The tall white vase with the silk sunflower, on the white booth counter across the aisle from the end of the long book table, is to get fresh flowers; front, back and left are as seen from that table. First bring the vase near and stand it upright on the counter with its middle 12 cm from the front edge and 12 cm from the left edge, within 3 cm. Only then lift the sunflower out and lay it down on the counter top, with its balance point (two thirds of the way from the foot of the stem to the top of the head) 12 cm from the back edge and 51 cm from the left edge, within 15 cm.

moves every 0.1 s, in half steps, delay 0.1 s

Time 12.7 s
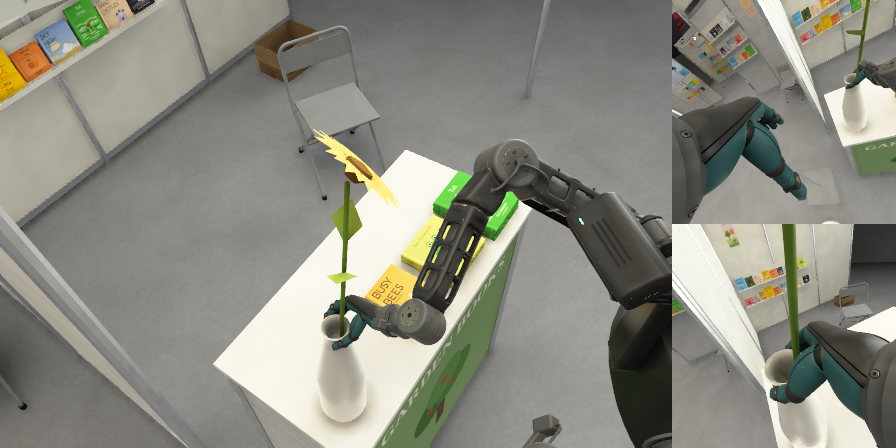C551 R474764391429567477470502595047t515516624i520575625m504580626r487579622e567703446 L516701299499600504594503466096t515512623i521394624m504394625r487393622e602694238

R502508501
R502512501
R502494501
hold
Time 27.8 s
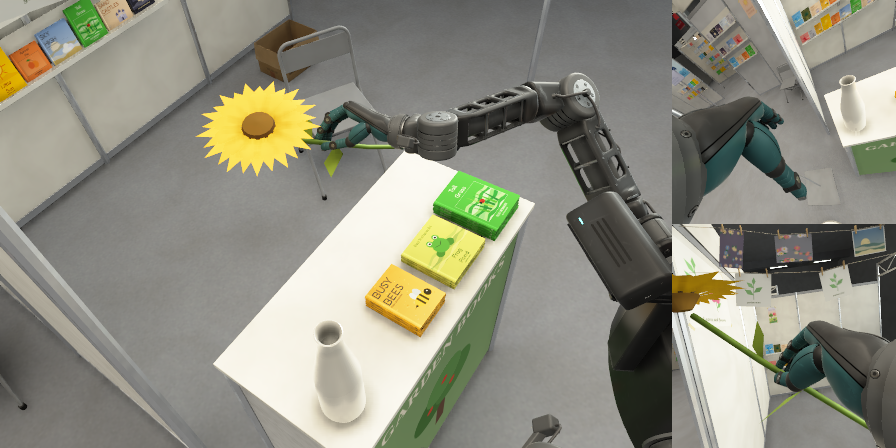C551 R477683453416554492461450577004t516537624i522557625m504556625r488555622e604696483 L516701299499600504594503466096t515512623i521394624m504394625r487393622e602694238

R485600539528494477500
R486600537528494477500
R486598537528494477500
R486602537523496477500e488536517
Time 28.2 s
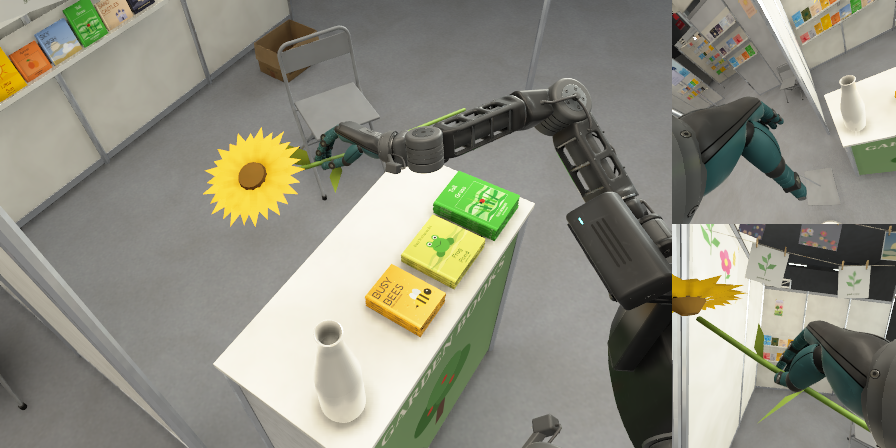C551 R475707462428570503447443563004t516537624i520557626m504556625r487554621e603703487 L516701299499600504594503466096t515512623i521394624m504394625r487393622e602694239

R485600533519496478500e486538516
R488604532514496478500e488532512
R489602530510494478500t499522491i500486494r501498499e489532510
R489604526503494479500e486540511
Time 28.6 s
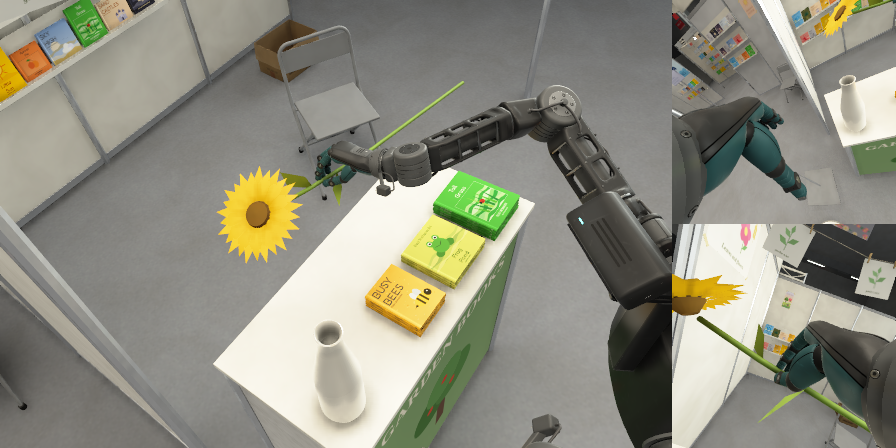C551 R473726469439579511437444554004t516537624i520557626m504556625r487554621e601710490 L516701299499600504594503466096t515512623i521394624m504394625r487393622e602694238

R490606522496496481500
R491608520491498481500r500499500
R492606518489498480500
R492608518487498479500
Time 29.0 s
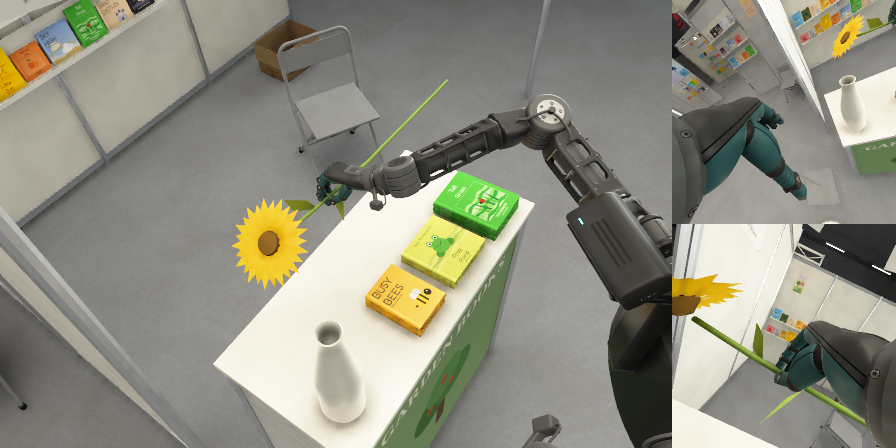C551 R471752475453588509427455551004t516537624i521557625m504556625r488555621e598717492 L516701299499600504594503466096t515512623i521394624m504394625r487393622e602694239

R492608518487498479500t499522491m500496498r501497499e479540502
R492608518487496481500
R492608518487496481500
R492606518488498482500
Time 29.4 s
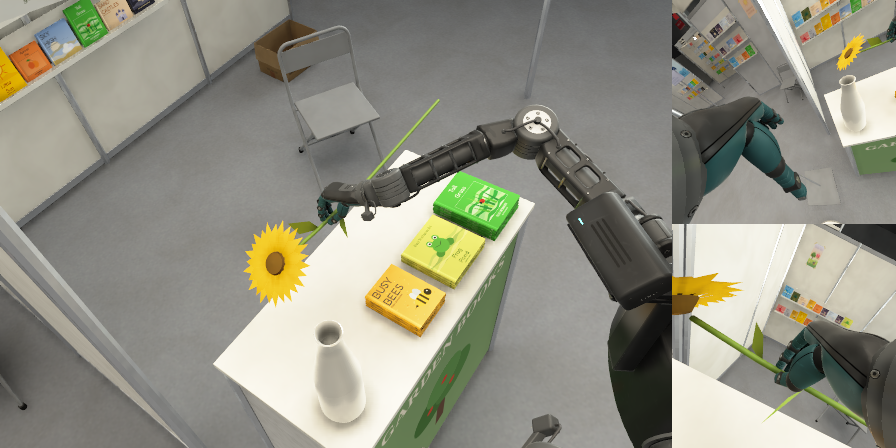C551 R470772478465594501421470553004t515537624i521556625m504556625r488555622e594725492 L516701299499600504594503466096t515512623i521394624m504394625r487393622e602694239

R490608517488498482500
R493606516488498482500
R494604513489498484500
R493602510494498489500e469534482
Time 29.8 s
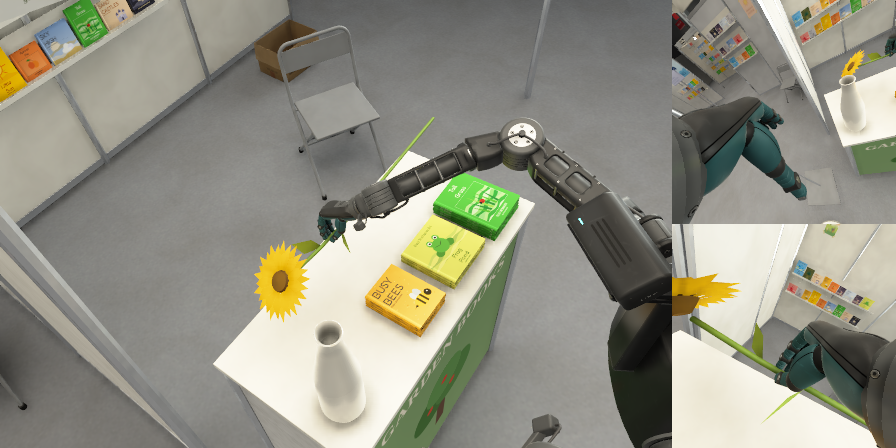C551 R469798482479597490416488554004t515537624i521556625m504556625r488555622e587732490 L516701299499600504594503466096t515512623i521394624m504394625r487393622e602694239

R494600508495500491500e470534480
R496596505e471536481
R498594504499500497500
R499586502
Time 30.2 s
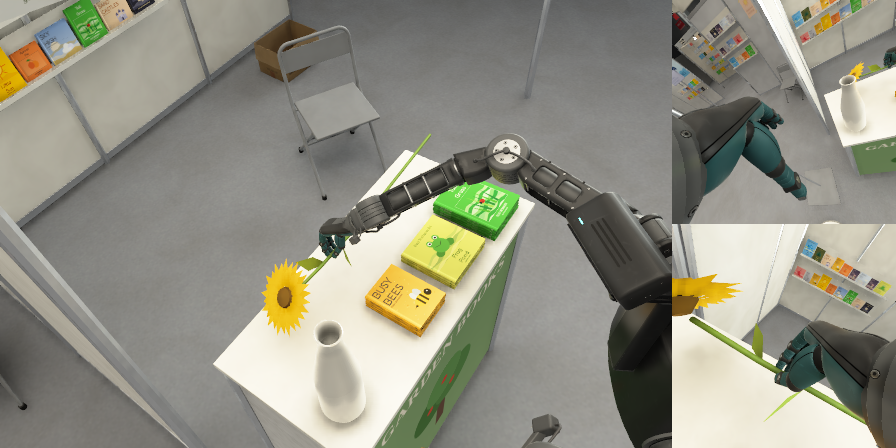C551 R469819483486598486416496553004t515537624i521557625m504556625r488555622e581739486 L516701299499600504594503466096t515512623i521394624m504394625r487393622e602694239

R500576500
R500564500
R500550500
R499534502
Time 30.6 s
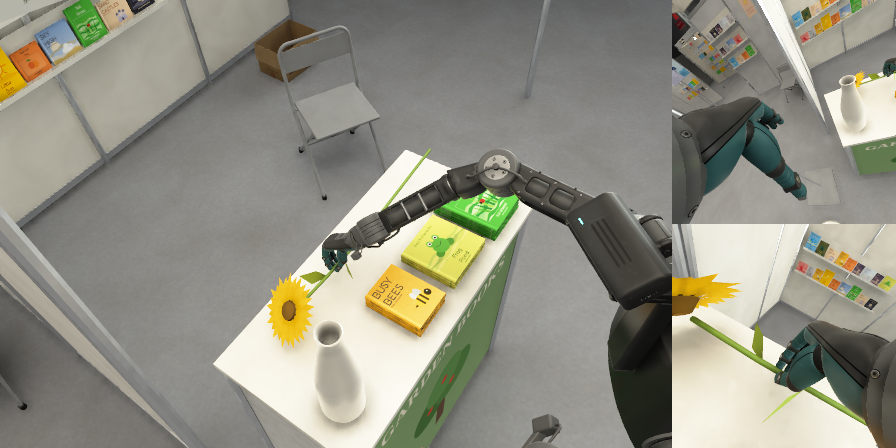C551 R469835483487598486415496553004t515537624i521557625m504556625r488555622e577747483 L516701299499600504594503466096t515512623i521394624m504394625r487393622e602694239

R499522502
hold
R500502500
R500500500
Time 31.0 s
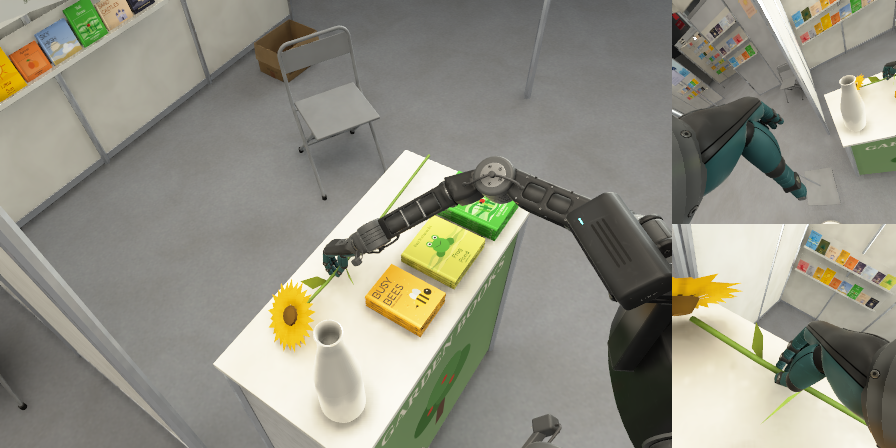C551 R469841483487598486415496553004t515537624i521557625m504556625r488555622e576750481 L516701299499600504594503466096t515512623i521394624m504394625r487393622e602694239

hold
hold
R500502500499500502500
R502506501498500504500
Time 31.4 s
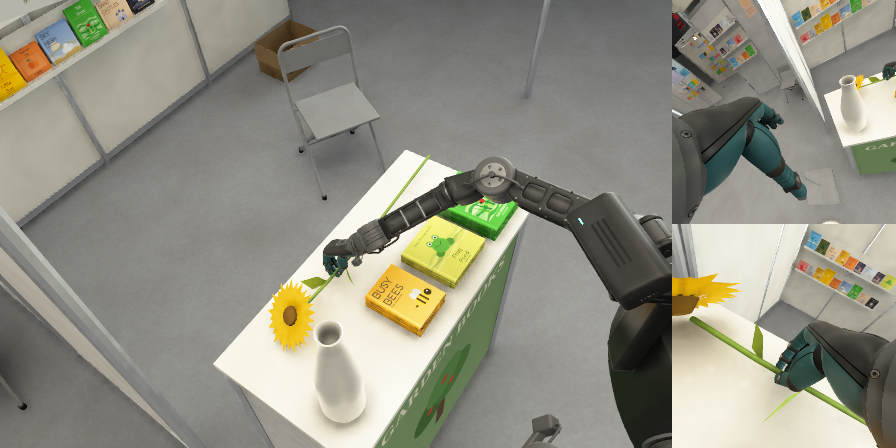C551 R469841483487598486415496553004t515537624i521557625m504556625r488555622e576750481 L516701299499600504594503466096t515512623i521394624m504394625r487393622e602694239

R502512501499500506500e510514507
R502516501499500506500e508520506
R500520500500500509500e509520504
R500520500500500509500
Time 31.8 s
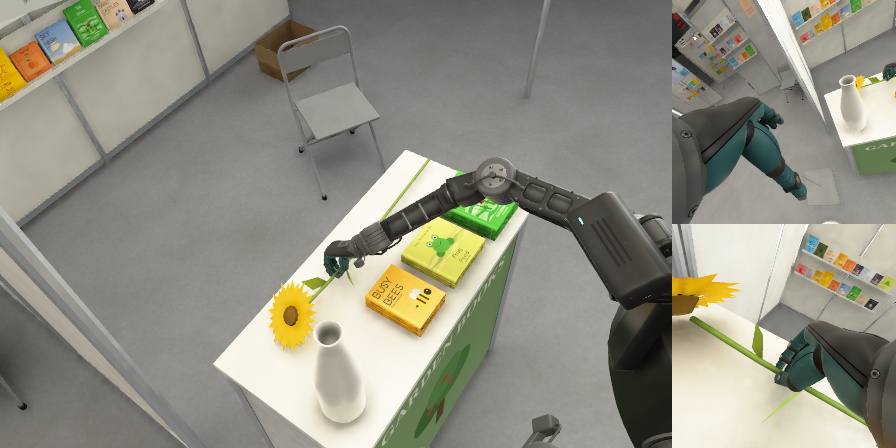C551 R469843483483598486415494553004t515537624i521557625m504556625r488555622e577753482 L516701299499600504594503466096t515512623i521394624m504394625r487393622e602694238

R503516499499500506500
R500508500
R499504502499500502500
R500502500
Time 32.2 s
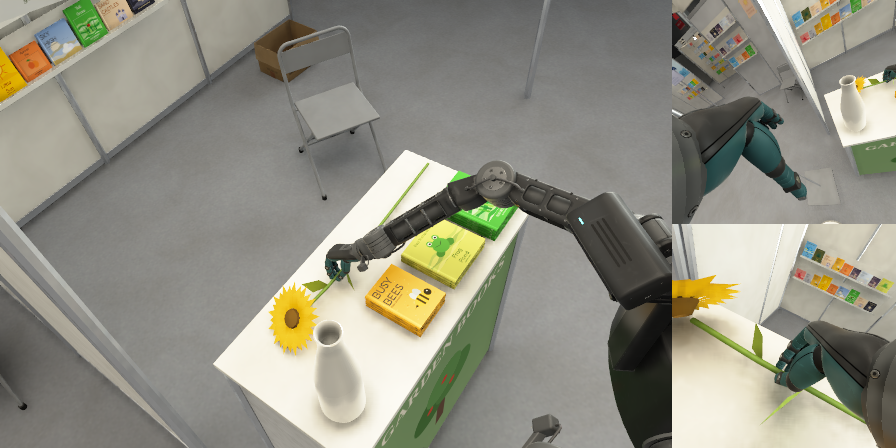C551 R469846483479597485416490553004t515537624i521556625m504556625r488555622e578756483 L516701299499600504594503466096t515512623i521394624m504394625r487393622e602694238

hold
hold
Rt500517494i499489496m500497499r500498499
Rt500506499i500496499m500499500r500499500
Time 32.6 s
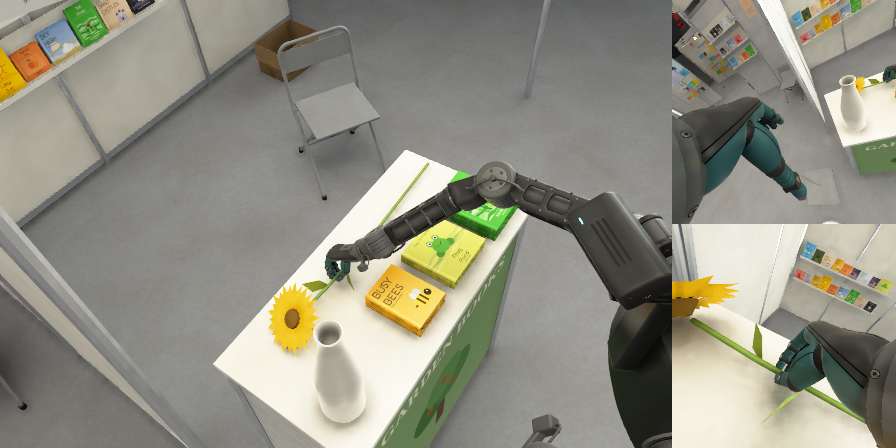C551 R469847483479597485416489553004t515537624i521556625m504556625r488555622e578756483 L516701299499600504594503466096t515512623i521394624m504394625r487393622e602694238

Rt500499500i500501500m500501500r500501500
Rt500497500i500503500m500503500r500503500
Rt500496500i500505500m500505500r500504500
Rt499484499i500518500m500516500r500515500
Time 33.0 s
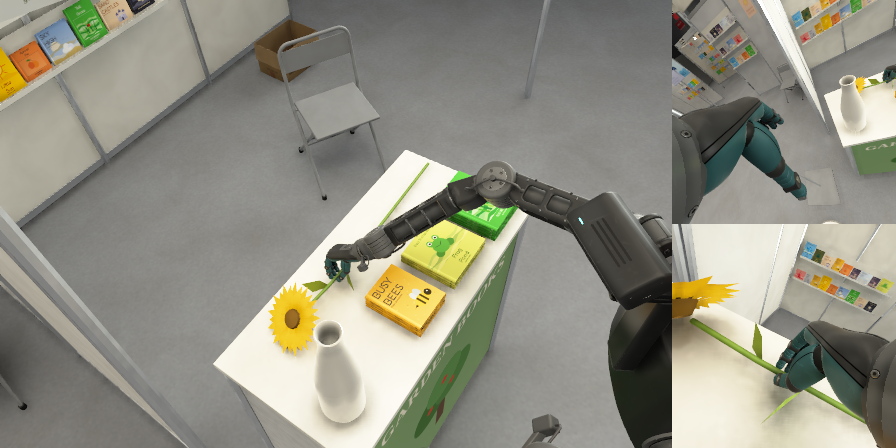C551 R469847483479597485416490553009t516534625i521559626m504558625r488557621e578756483 L516701299499600504594503466096t515512623i521394624m504394625r487393622e602694238

Rt500474499i500522500m500521500r500528500
Rt500472499i500527499m500524500r500525501
Rt500481500
Rm500512500r499510499
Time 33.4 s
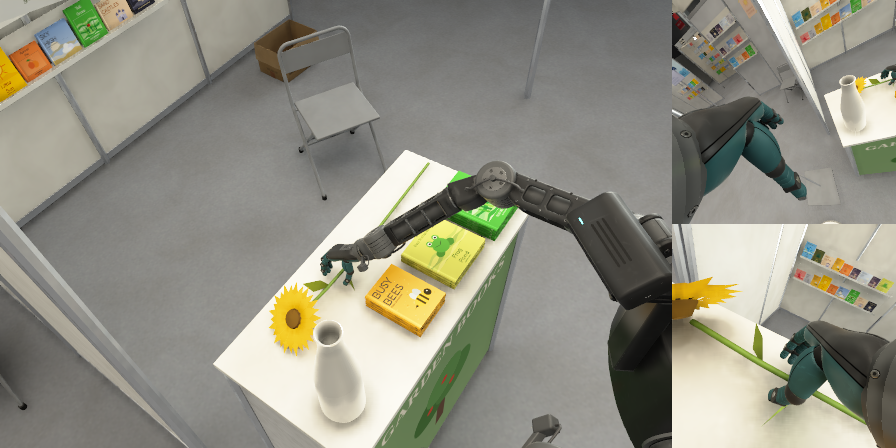C551 R469847483479597485416490553060t515508624i521585626m504582626r488584622e578756483 L516701299499600504594503466096t515512623i521394624m504394625r487393622e602694238

Ri500503500
hold
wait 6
R500498500
R500492500
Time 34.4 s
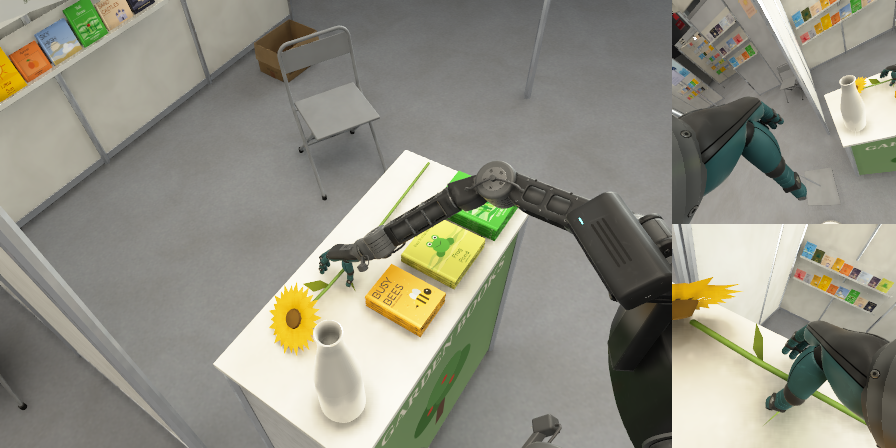C551 R469847483479597485416490553073t515502624i521591625m504591626r487591621e578756483 L516701299499600504594503466096t515512623i521394624m504394625r487393622e602694238

R502482501
R502468501
R500456500
R501444498
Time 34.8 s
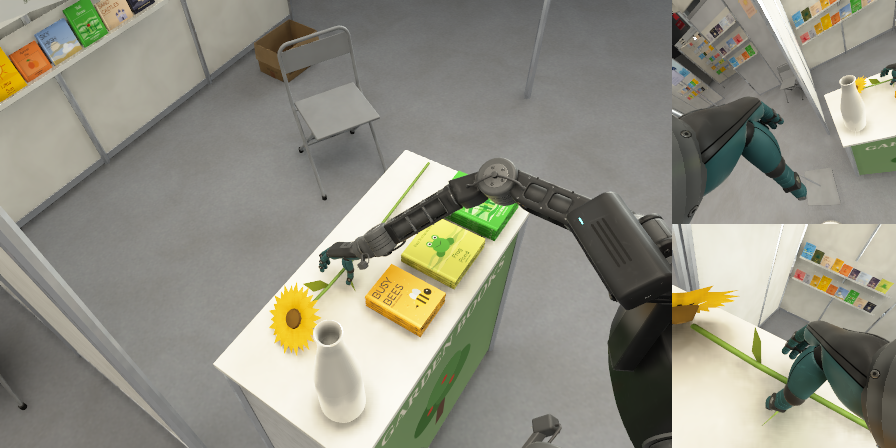C551 R469843483479597485416490553073t515502624i521591625m504591626r487591621e579754484 L516701299499600504594503466096t515512623i521394624m504394625r487393622e602694238

R506438496
R513430490
R520424485
R529420480
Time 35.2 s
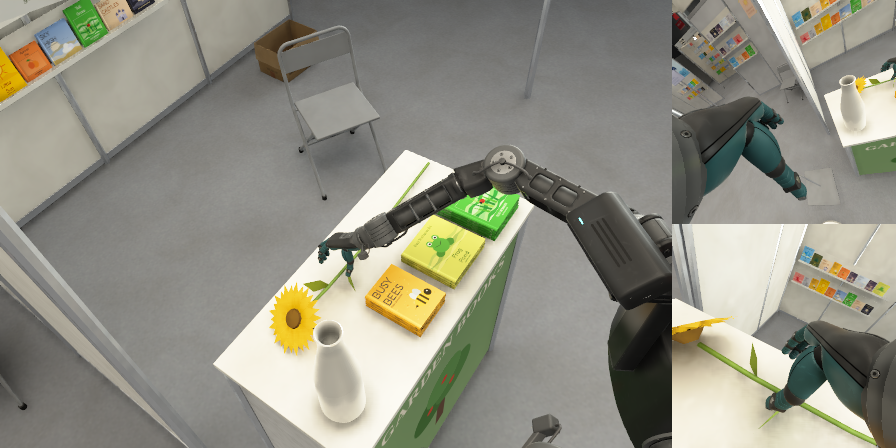C551 R470830482479597485416489553073t515502624i521591625m504591626r487591621e583747488 L516701299499600504594503466096t515512623i521394624m504394625r487393622e602694238

R532418477
R530424476
R526436481e532468516
R520454485
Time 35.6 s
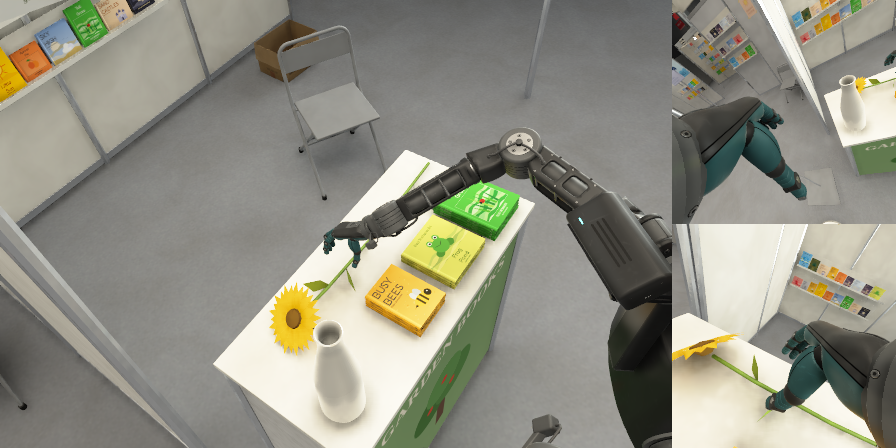C551 R476814478478597486416489553073t515502624i521591625m504591626r487591621e591740494 L516701299499600504594503466096t515512623i521394624m504394625r487393622e602694238

R513470490
R506486496
hold
hold
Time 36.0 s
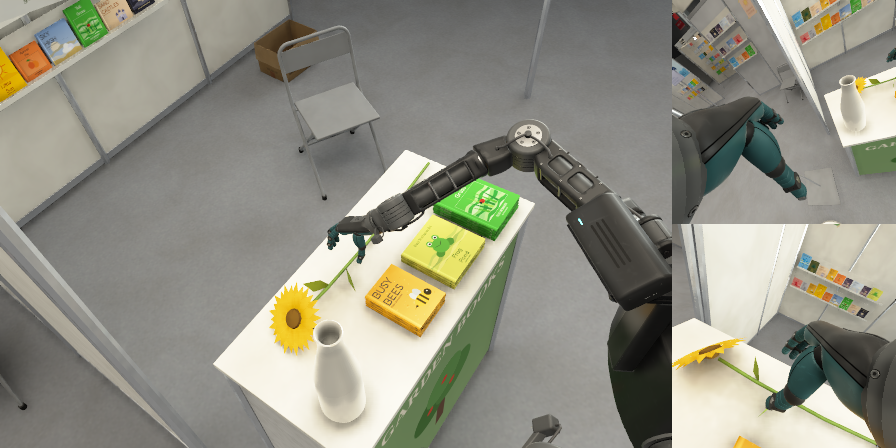C551 R479807476479597485416489553073t515502624i521591625m504591626r487591621e595737495 L516701299499600504594503466096t515512623i521394624m504394625r487393622e602695239

hold
hold
hold
hold
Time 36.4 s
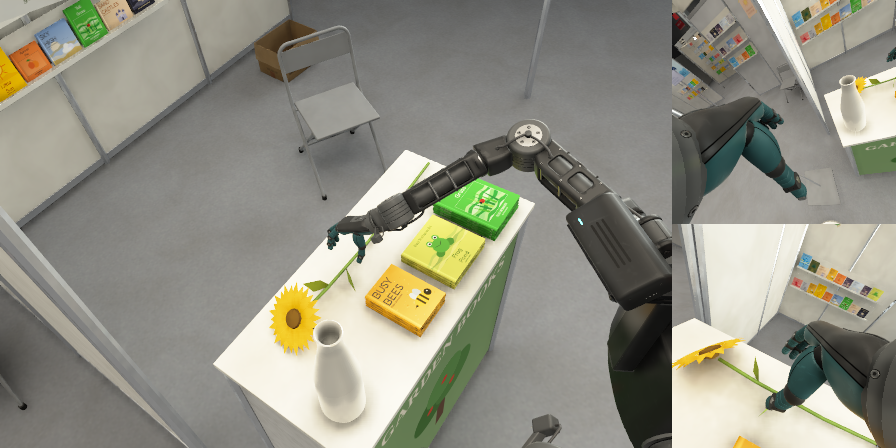C551 R479806476479597485416490553073t515502624i521591625m504591626r487591621e595737495 L516701299499600504594503466096t515512623i521394624m504394625r487393622e602695239

hold
hold
hold
hold
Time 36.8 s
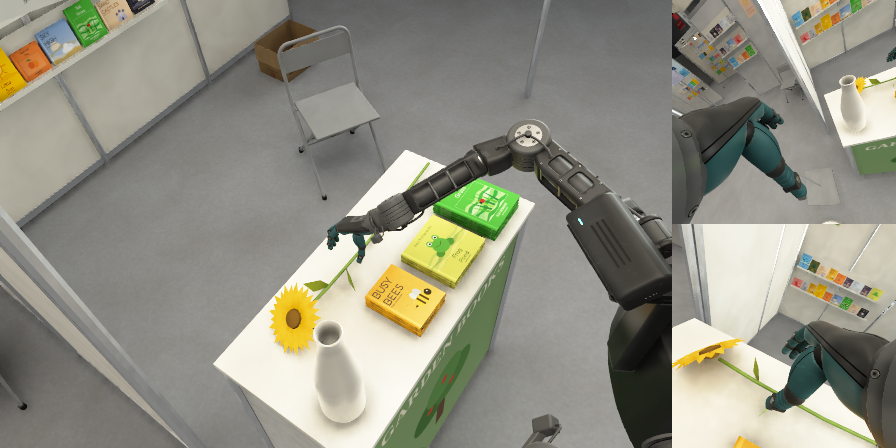C551 R479806476479597485416490553073t515502624i521591625m504591626r487591621e595737495 L516701299499600504594503466096t515512623i521394624m504394625r487393622e602695239

done
